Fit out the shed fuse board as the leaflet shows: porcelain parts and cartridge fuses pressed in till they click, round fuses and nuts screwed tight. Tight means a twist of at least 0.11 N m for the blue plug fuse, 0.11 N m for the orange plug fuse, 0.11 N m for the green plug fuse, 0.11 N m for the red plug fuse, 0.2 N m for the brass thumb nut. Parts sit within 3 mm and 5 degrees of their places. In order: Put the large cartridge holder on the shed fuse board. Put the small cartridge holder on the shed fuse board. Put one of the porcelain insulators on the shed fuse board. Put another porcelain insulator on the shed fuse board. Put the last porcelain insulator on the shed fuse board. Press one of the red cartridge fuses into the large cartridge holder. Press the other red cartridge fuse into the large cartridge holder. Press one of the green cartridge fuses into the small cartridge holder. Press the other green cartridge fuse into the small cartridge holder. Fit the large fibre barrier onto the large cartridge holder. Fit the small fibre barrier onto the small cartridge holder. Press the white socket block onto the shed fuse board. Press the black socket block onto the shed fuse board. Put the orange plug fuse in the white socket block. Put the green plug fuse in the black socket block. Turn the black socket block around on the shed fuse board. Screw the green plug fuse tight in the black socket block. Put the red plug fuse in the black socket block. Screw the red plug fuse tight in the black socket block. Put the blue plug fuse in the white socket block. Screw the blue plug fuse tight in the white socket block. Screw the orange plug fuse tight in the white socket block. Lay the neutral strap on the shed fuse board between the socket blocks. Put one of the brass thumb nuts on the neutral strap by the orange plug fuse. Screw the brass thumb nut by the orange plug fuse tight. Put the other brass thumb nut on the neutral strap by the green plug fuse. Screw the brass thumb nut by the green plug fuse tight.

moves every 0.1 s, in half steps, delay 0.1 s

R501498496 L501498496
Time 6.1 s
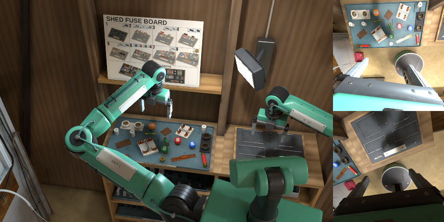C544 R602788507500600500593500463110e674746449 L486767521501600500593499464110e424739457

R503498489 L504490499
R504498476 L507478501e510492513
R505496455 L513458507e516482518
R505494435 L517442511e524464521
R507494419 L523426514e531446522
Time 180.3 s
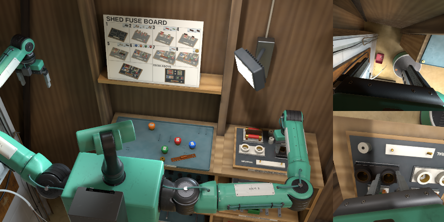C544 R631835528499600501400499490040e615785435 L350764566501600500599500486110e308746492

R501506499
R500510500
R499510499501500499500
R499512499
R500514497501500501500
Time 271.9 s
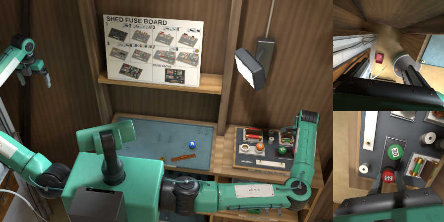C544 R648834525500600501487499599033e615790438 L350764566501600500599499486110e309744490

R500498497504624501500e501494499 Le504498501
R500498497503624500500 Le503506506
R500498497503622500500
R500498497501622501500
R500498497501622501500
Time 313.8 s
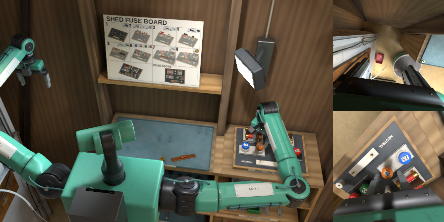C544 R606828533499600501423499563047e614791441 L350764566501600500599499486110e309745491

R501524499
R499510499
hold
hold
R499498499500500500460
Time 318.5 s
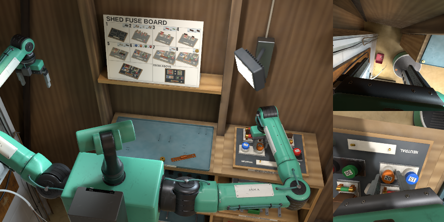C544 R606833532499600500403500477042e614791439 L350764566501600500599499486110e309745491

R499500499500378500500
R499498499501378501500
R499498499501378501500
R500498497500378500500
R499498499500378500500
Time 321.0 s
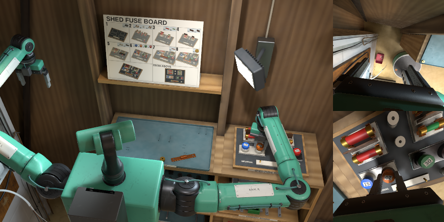C544 R606833532499600500589501454033e614791440 L350764566501600500599500486110e309745491

R499500501500622500500
R500500500500622500500
R500500500500622500500e501496501
R500500500500622500500
R501500501500624500500
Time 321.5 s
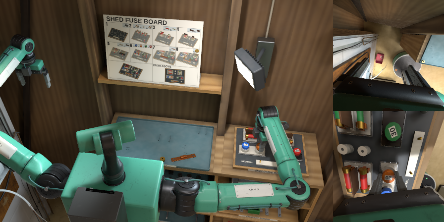C544 R606833532499600500499500400033e614791440 L350764566501600500599499486110e309745491

R501500501500624500500
R503500500500622500500
R503500500500622500500
R501500499500624500500
R501500499500622500500
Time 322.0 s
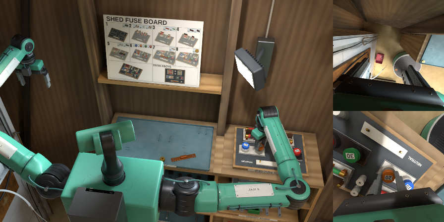C544 R606833532499600501410499456033e614792440 L350764566501600500599499486110e309745491

R501500499500622500500
R501500499500622500500e501494504
R501500499500622500500
R501500496500622500500
R501500496500622500500
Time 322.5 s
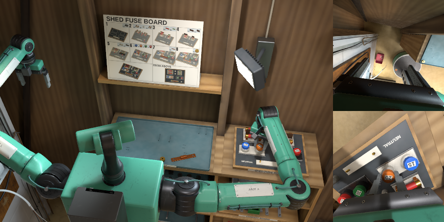C544 R606833532499600501420499561033e614791440 L350764566501600500599499486110e309745491

R500500497500622500500
R500500497500624500500
R499500496500624500500
R499500496500622500500
R497500497500622500500
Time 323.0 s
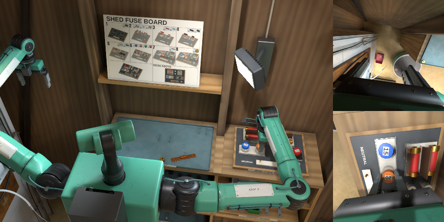C544 R606834532499600501519499598033e614791439 L350764566501600500599499486110e309745491

R497500497500622500500
R497500497500614500500
R497500497500574500500
hold
hold
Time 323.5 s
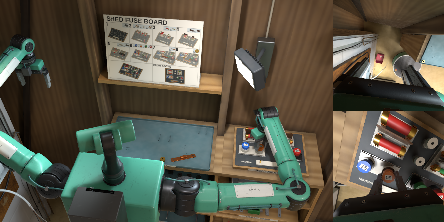C544 R606834532499600501592500540033e614792439 L350764566501600500599499486110e309745491

hold
R499500499500500500510
R499500499500500500509
hold
R497498500
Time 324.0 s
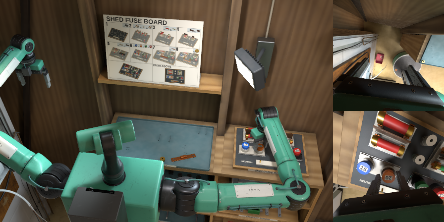C544 R606834532499600501593500538042e614792439 L350764566501600500599499486110e309745491

R497498500500472500500
R499498499500426500500e501494504
R500498497500390500500
R500496497501380501500
R500498497500378500500
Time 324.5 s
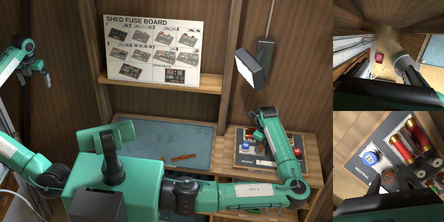C544 R605834532499600501558500582042e614791439 L350764566501600500599499486110e309745491

R500498500500378500500
R500498500500378500500
R499498499500378500500
R500498497501376499500
R499498499501376501500
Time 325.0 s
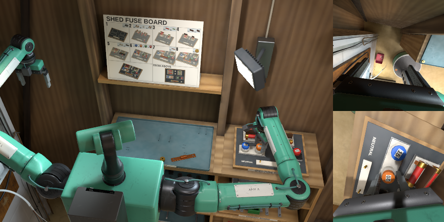C544 R606834532499600500453500588042e614792440 L350764566501600500599499486110e309745491

R499498499501378501500
R499498499500378500500e501494504
R500498497501378499500
R499498499500378500500
R500498497500378500500
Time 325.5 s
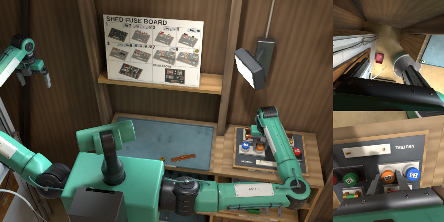C544 R606834532499600501400499498042e614791439 L350764566501600500599499486110e309745491

R499498499500378500500
R500498497500376500500
R499498499500376500500
R499498499501378501500
R499498499500378500500
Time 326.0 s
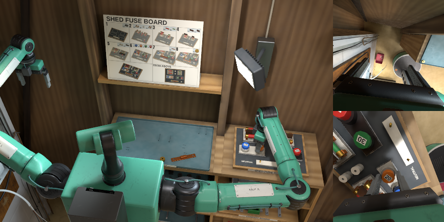C544 R605834532500600501458500409042e614791439 L350764566501600500599499486110e309745491

R500498497500378500500
R499498499500378500500
R500498500500378500500
R500498500500378500500e501496501
R500498497500378500500
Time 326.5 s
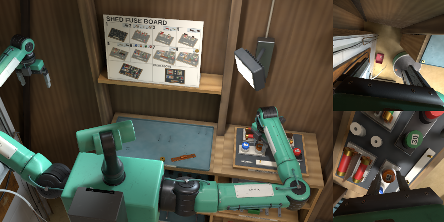C544 R606834532499600501562501422042e614792439 L350764566501600500599499486110e309745491

R500498497500378500500
R500500497500404500500
R499498499500450500500
hold
R499498499
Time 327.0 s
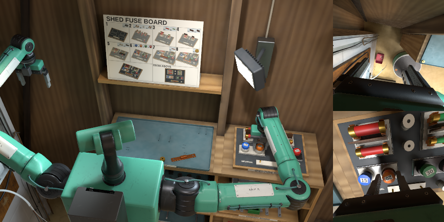C544 R605834532499600501599501487042e614791439 L350764566501600500599499486110e309745491

hold
R500498497500500500460
R500498497500500500460
R499498499500500500460
R499498499500500500490
R497498500500526500490
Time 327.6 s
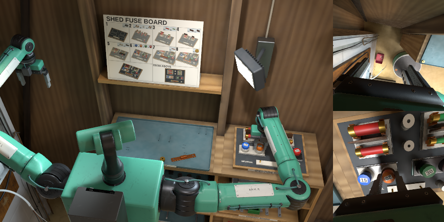C544 R606834532499600500599501487033e614791439 L350764566501600500599500486110e309745491

R497498500500574500490
R497498500500608500500
R499498501500620500500
R499498501500620500500
R499498501500620500500
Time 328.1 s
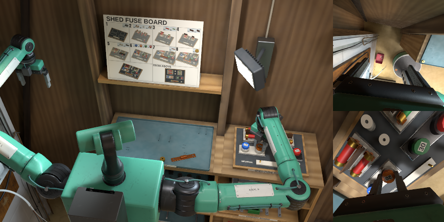C544 R606834532499600501562501421033e614792439 L350764566501600500599499486110e309745491

R500498503500620500500e501494507
R501498501500622500500
R501498501500622500500
R501500501499622499500
R501500501500620500500
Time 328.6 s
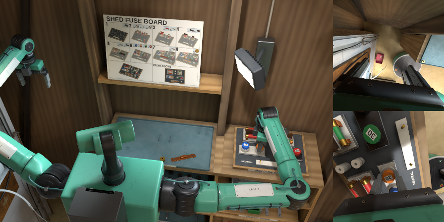C544 R606834532499600501459501409033e614791439 L350764566501600500599499486110e309745491

R503500500500620500500
R503500500500622500500
R503500500500622500500
R503500500500622500500
R503500500500620500500
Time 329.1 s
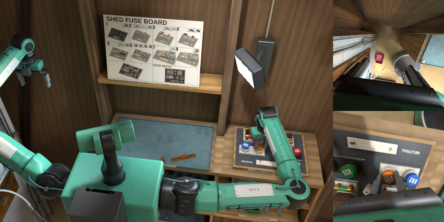C544 R606834532500600501400500495033e614792440 L350764566501600500599499486110e309745491

R503500497500620500500
R503500497500622500500
R503500497500622500500e501496499
R501500496500622500500
R500500497500622500500
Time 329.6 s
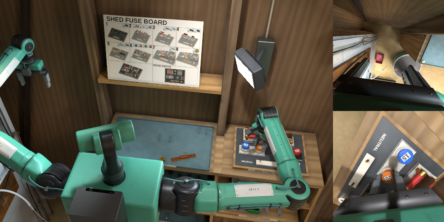C544 R606835532499600500449499586033e614792440 L350764566501600500599499486110e309745491

R500500497500620500500
R500500497500620500500
R499500496500622500500
R499500496500610500500
R497500497500586500500
